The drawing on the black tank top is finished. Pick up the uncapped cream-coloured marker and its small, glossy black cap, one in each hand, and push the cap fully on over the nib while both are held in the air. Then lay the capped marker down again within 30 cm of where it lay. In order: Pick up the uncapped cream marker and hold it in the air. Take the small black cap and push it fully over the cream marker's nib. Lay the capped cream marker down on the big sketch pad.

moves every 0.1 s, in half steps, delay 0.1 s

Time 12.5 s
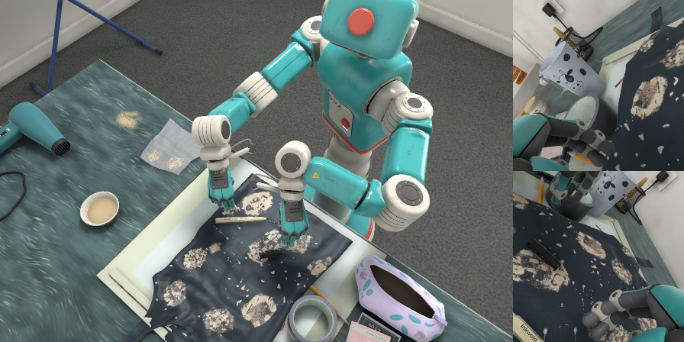C558 R486681345515599497505496400021t510515582i516547583m504546582r494527544l486526539e499667409 L513678324488599489484509598023t510485582i516452583m504453582r493474543l486474539e564654331

hold
hold
R502502504
R504506504
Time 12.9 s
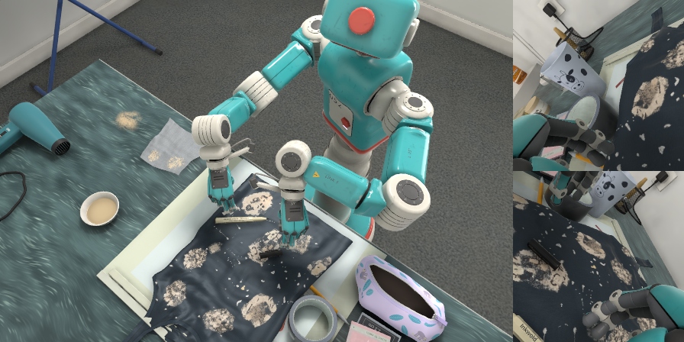C558 R486681345515599497505496400021t510515582i516547583m504546582r494527544l486526539e499666409 L513677324488599489484509598023t510485582i516452583m504453582r493474543l486474539e564653331

R504512504
R502518502e500500502
R502524500e500500502
R502526500e498500502
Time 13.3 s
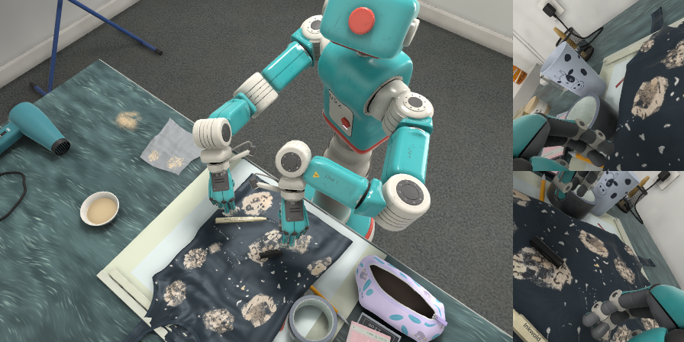C558 R486684344515599497505496400021t510515582i516547583m504546582r494527544l486526539e499667409 L513677324488599489484509598023t510485582i516452583m504453582r493474543l486474539e564653331

R504528500e498502502
R502526500
R504524500
R504522500e504498498
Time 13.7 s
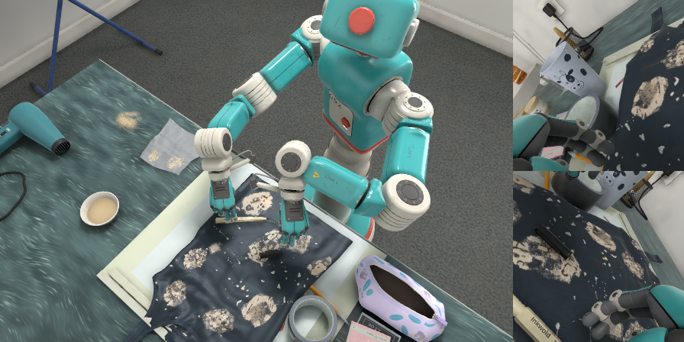C558 R486690343515599497505496400021t510515582i516547583m504546582r494527544l486526539e499668410 L513677324488599489484509598023t510485582i516452583m504453582r493474543l486474539e564653331

R504516502e500494498
R502508504500500502500
R502502506
hold
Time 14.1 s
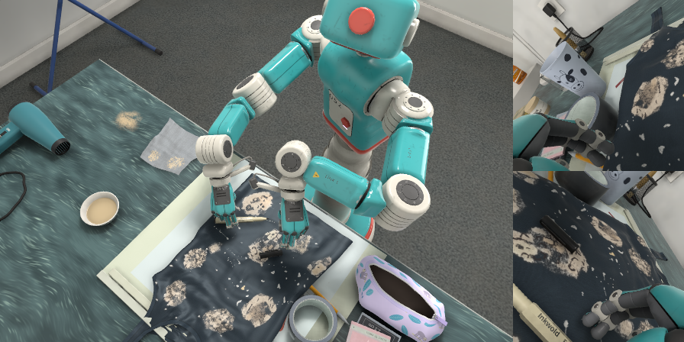C558 R486694342514599497505496400021t510515582i516547583m504546582r494527544l486526539e499668410 L513677324488599489484509598023t510485582i516452583m504453582r493474543l486474539e564653331

hold
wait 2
R504502506
R507506508498498498500
R509512507
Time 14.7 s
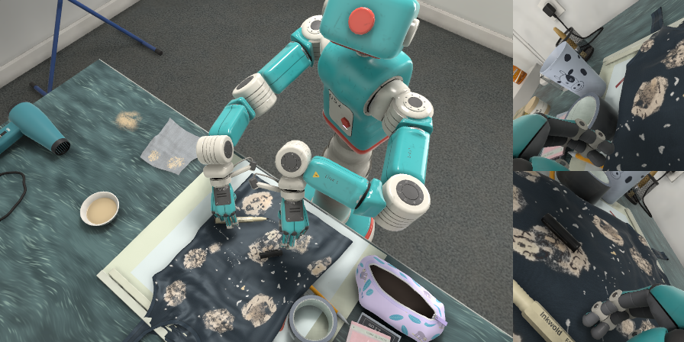C558 R487694342514599497505496400021t510515582i516547583m504546582r494527544l486526539e499669410 L513677324488599489484509598023t510485582i516452583m504453582r493474543l486474539e564653331

R509518507e498502502
R506514506e498498502
R504508506e500496498
hold
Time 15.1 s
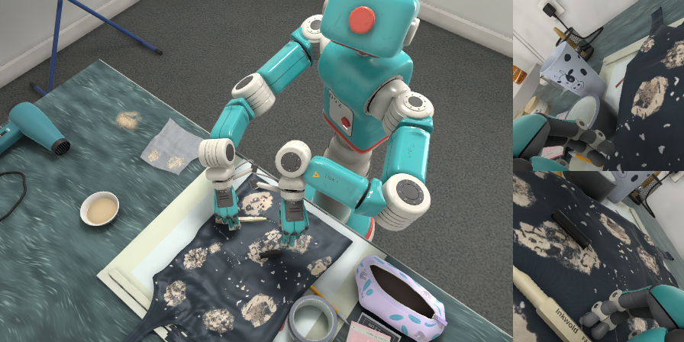C558 R488697342515599496506495400021t510515582i516547583m504546582r494527544l486526539e498670411 L513678324488599489484509598023t510485582i516452583m504453582r493474543l486474539e564653331

hold
hold
Rt500504500i500495500m500495500
hold
Rt500504500i500495500m500495500
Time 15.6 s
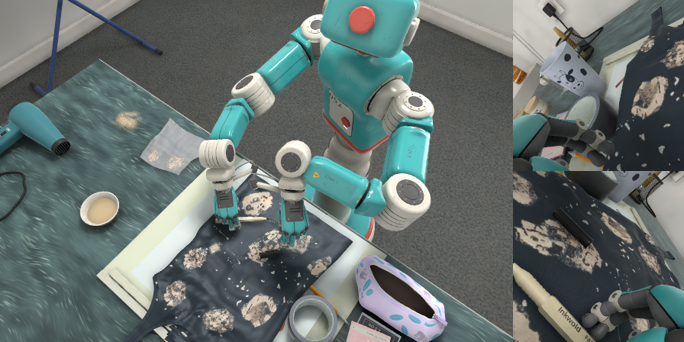C558 R488698342515599496506495400017t510517582i516544583m504544583r494527544l486526539e498670411 L513677324488599489484509598023t510485582i516452583m504453582r493474543l486474539e564653331

Rt500503500i500495500m500495500
Rt500503500i500495500m500495500
Rt500503500i500495500m500495500
Rt500501500i500497500m500499500
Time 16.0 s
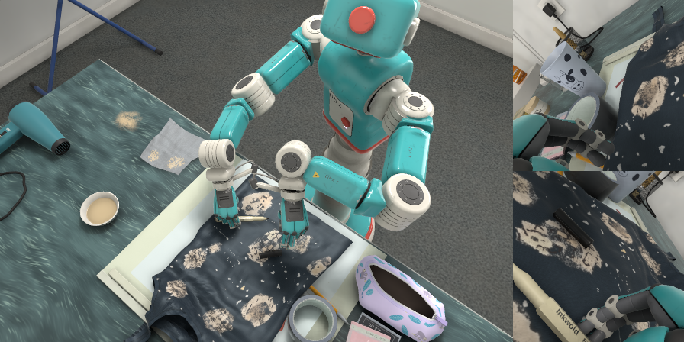C558 R488698342515599496506495400010t510519582i516539583m504539583r494527544l486526539e498670411 L513677324488599489484509598023t510485582i516452583m504453582r493474543l486474539e564653331

Rt500509498i499495498m500495498r500500499
Rt501518494i498491496m499491495r500500498l500500498
Rt502522491i498489495m499489494
Rr500500498
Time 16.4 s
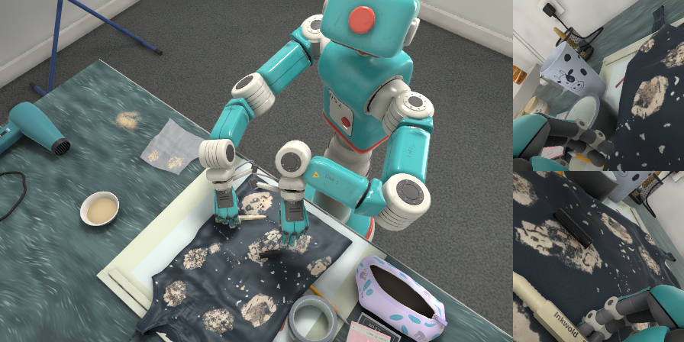C558 R488698342515599496506495400007t509520582i516537583m504537583r494527542l486526538e498670411 L513677324488599489484509598023t510485582i516452583m504453582r493474543l486474539e564653331

Rm499490495r500500498l500500498
hold
Rr500500498
hold
